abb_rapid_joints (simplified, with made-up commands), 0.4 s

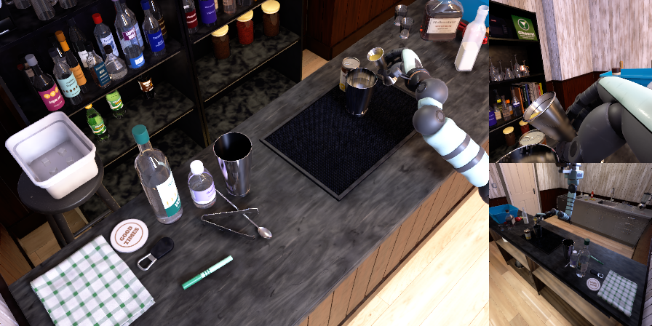R joints -13 15 115 66 -40 8, 580 -76 178, 78 0 -63, 30 -88 36, 22, tips 14 26 124, 22 63 126, 5 62 125, -12 56 121, -30 57 109. Torso joints 512. Base. Camera 1 905 1088, 51 -38 -77, -67 -74 -8
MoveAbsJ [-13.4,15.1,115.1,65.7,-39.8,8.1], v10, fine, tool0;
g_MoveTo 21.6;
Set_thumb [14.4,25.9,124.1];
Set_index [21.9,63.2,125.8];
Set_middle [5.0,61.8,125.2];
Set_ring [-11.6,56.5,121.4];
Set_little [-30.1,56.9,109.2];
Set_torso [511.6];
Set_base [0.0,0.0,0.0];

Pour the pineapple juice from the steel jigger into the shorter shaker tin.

MoveAbsJ [-16.5,18.5,111.8,71.8,-33.1,-11.4], v80, fine, tool0;
g_MoveTo 6.6;
Set_thumb [16.6,43.9,119.2];
Set_index [20.9,51.5,122.0];
Set_middle [5.0,56.9,123.2];
Set_ring [-11.6,55.0,120.8];
Set_little [-30.3,56.8,109.2];
